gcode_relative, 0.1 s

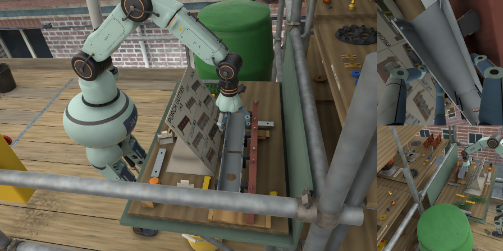R 545 -111 150, -3 0 -100, 50 -87 -2, 66, tips 0 -27 145, 59 34 147, -24 14 146. Base. Camera 622 -947 879, -21 73 -65, 98 18 -11

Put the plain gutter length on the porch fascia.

G91 G1 X0.3 Y0.1 Z-1.4 A0.0 B0.0 C0.0 S50.9
